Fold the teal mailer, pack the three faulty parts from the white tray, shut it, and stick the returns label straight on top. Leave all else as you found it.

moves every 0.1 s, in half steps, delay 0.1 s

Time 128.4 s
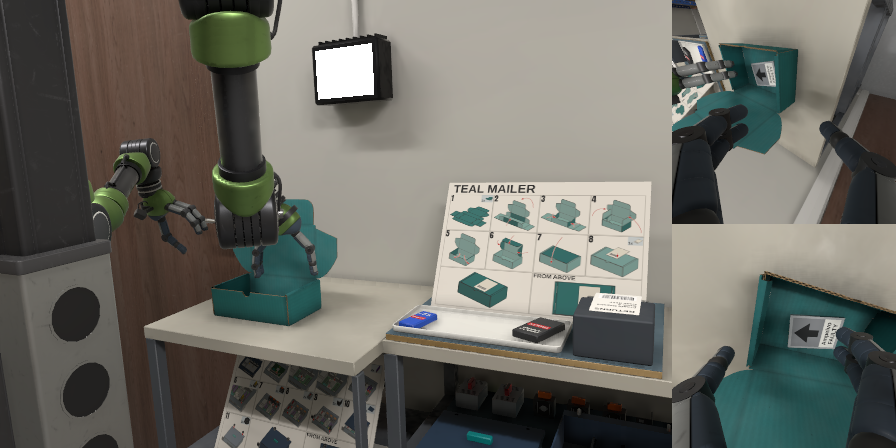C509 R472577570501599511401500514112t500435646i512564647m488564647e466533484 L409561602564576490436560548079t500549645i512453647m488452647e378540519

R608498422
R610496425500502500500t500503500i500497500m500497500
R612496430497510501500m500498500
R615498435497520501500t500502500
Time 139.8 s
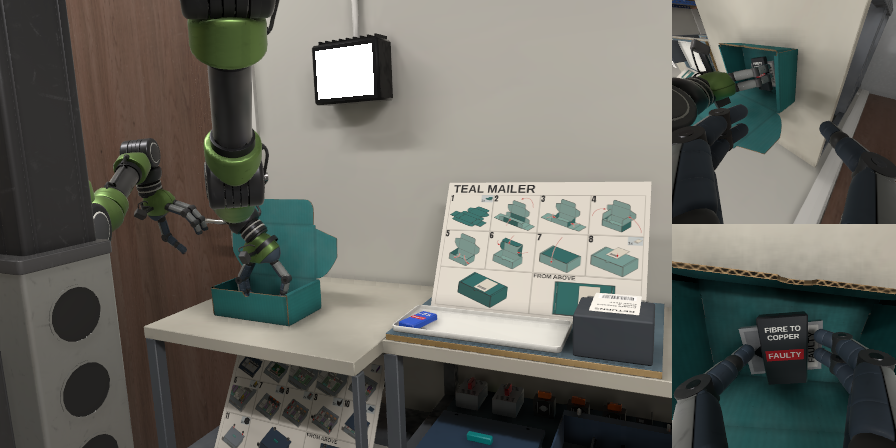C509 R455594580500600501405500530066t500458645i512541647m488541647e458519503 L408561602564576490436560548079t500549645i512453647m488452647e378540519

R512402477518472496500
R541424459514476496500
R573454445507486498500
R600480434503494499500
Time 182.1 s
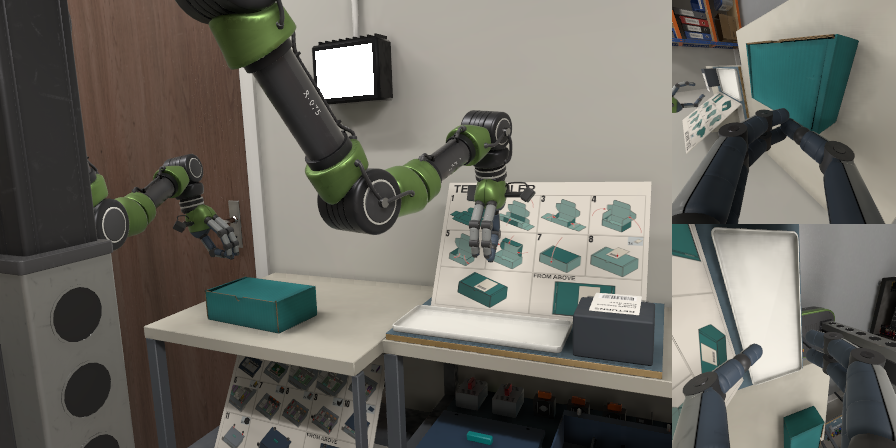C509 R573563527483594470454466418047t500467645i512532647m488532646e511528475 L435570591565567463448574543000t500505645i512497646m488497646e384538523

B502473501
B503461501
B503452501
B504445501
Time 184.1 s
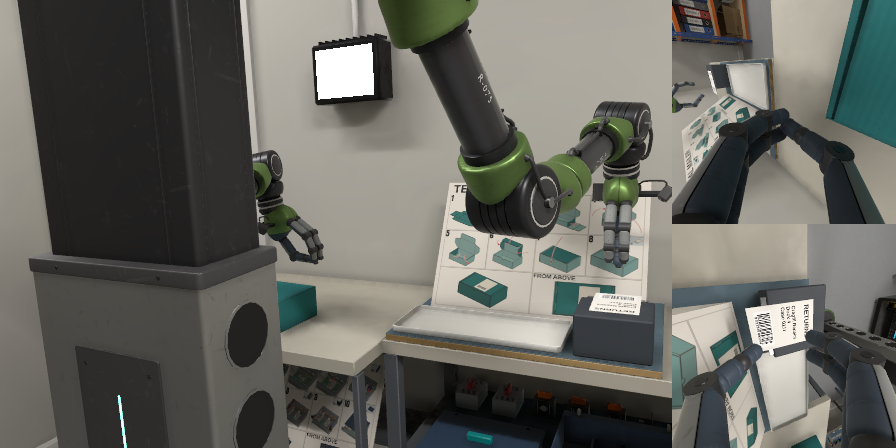C509 R626563504483594470455466418047t500467645i512532647m488532646e564528451 L487570567565567464448574543000t500505645i512497646m488497646e437538498

hold
hold
hold
hold
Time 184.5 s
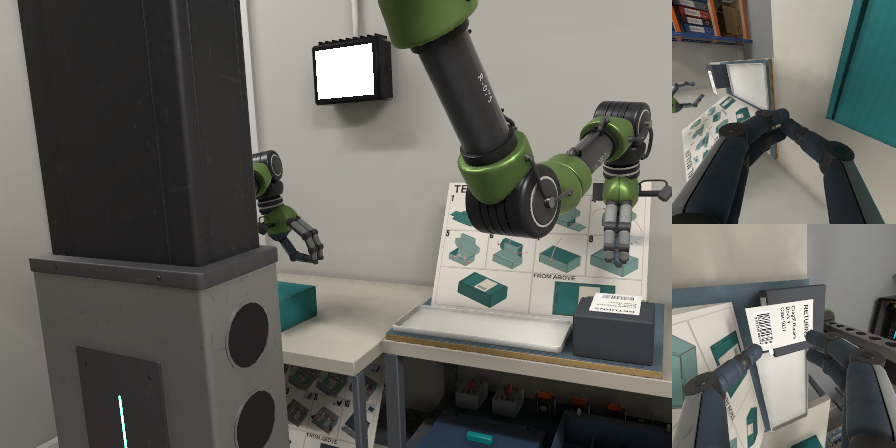C509 R626563504483594470455466418047t500467645i512532647m488532646e564528451 L487570567565567464448574543000t500505645i512497646m488497646e437538498

hold
hold
hold
hold
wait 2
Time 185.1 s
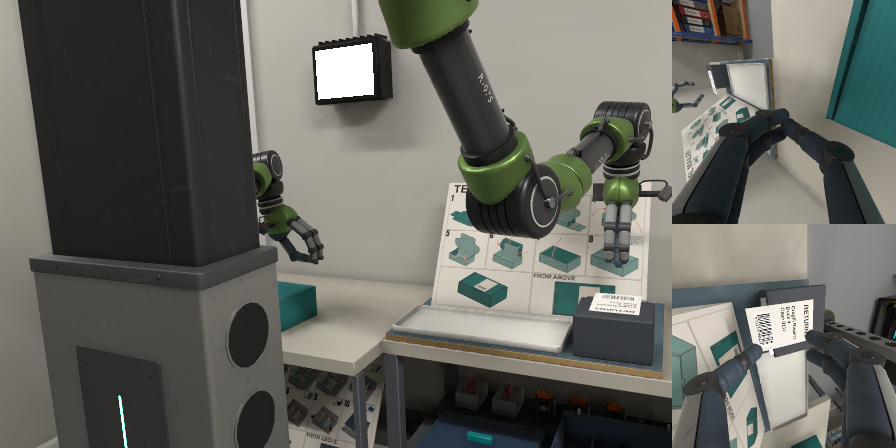C509 R626563504483594470455466418047t500467645i512532647m488532646e564528451 L487570567565567464448574543000t500505645i512497646m488497646e437538498

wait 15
R498522506
R498544512503500499500
R497558514
R499556515501502498500
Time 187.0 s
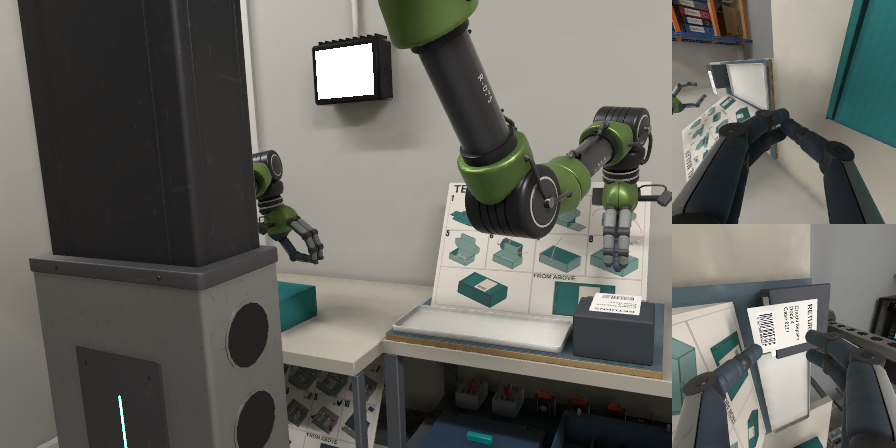C509 R626567505483594470455466417047t500467645i512532647m488532646e564528451 L487570567565567464448574543000t500505645i512497646m488497646e437538498

R499550510498502499500
R500542506495500503500
R499532502487500506500
R499522497482500509500t500504500i500495500m500496500
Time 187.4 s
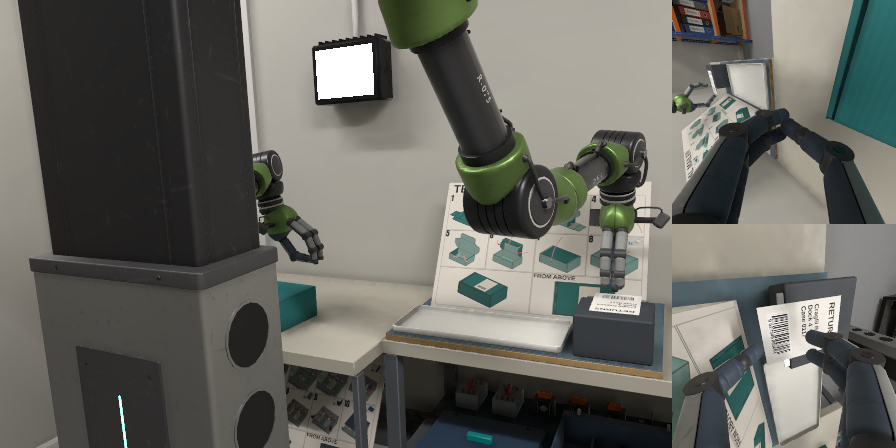C509 R626576507483594469455465418047t500467645i512532647m488532646e564528452 L487570567565567464448574543000t500505645i512497646m488497646e437538498

R497512495477500511500t500503500i500497500m500498500
R496506492477500511500t500506499i500495499m500495500
R494500492479500512500t500505500i500495500m500495500
R492496491482500511500t500505500i500495500
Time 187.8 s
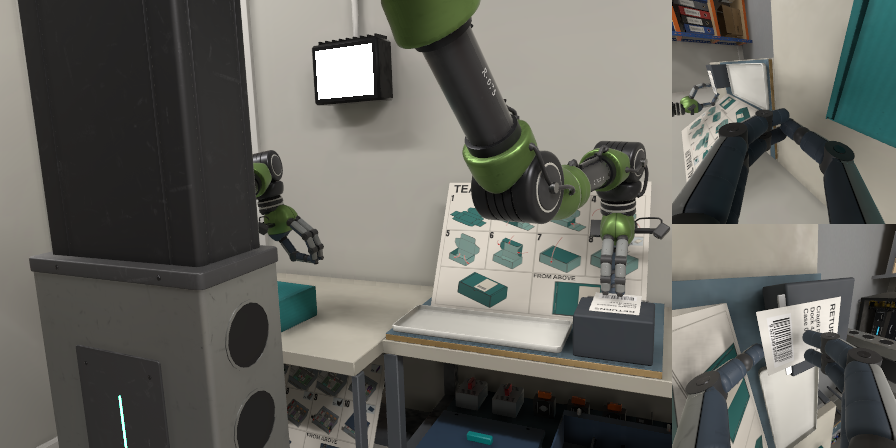C509 R626580507477587457457452424041t500471645i512528647m488529646e568523457 L487570567565567464448574543000t500505645i512497646m488497646e437538498

R496488494484500509500t500504500i500495500m500495500
R498482499487500506500t500504500i500495500m500495500
R501482503492500504500t500505500i500495500
R501486503i500495500m500495500
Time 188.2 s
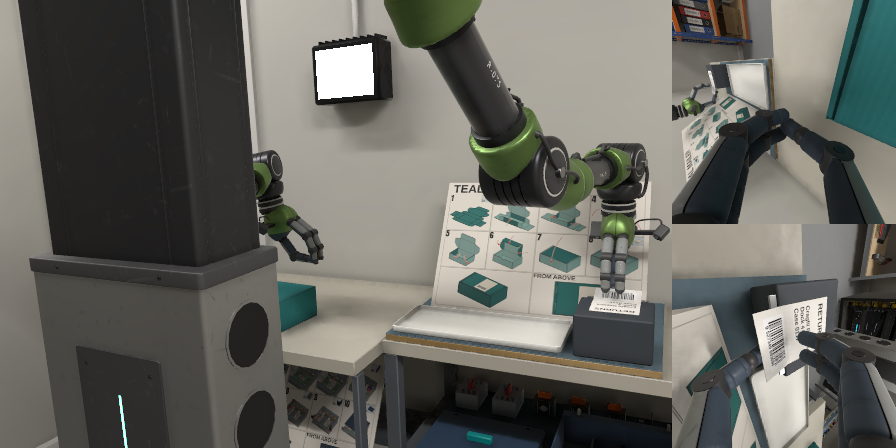C509 R625578506472581449461441429030t500476645i512522647m488523646e572518462 L487570567565567464448574543000t500505645i512497646m488497646e437538498

R503490503t500504500i500495500m500495500
R501492504t500504500i500495500m500492500
R501496504t500504500i500495500m500495500
R503500505t500504500i500495500m500495500
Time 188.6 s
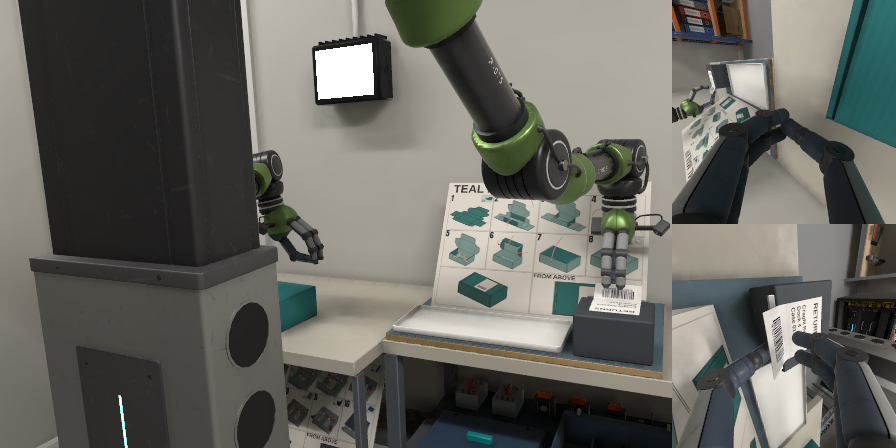C509 R626576507471580447461440430019t500481645i512517647m488517646e573517463 L487570567565567464448574543000t500505645i512497646m488497646e437538498

R503502505t500504500i500495500m500495500
R503502505t500504500i500495500
Rt500504500i500495500m500495500
R500500500t500504500i500495500m500495500
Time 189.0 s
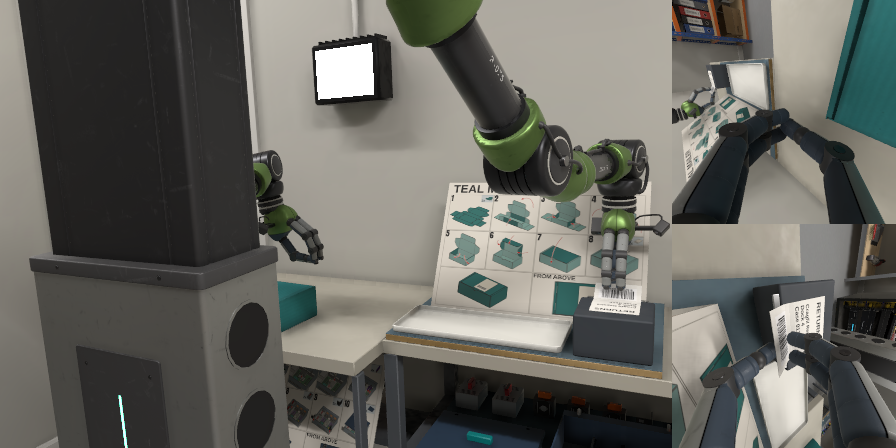C509 R627577508471580447461440430008t500486645i512511647m488512647e574515464 L487570567565567464448574543000t500505645i512497646m488497646e437538498

Rt500504500i500495500m500495500
Rt500504500i500496500m500495500
Rt500505500i500499500
Rt500503500i500498500m500499500
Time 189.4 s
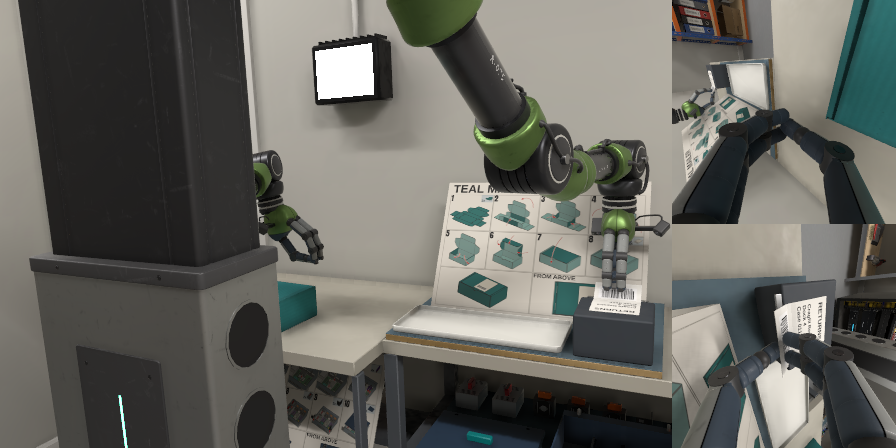C509 R627577508471580447461440430000t500490646i512507647m488507647e574515465 L487570567565567464448574543000t500505645i512497646m488497646e437538498

Rt500503498i500496498m500497498
Rt500506497i500492497m500494497
Rt500508496i500491496m500492496
Rt500508496
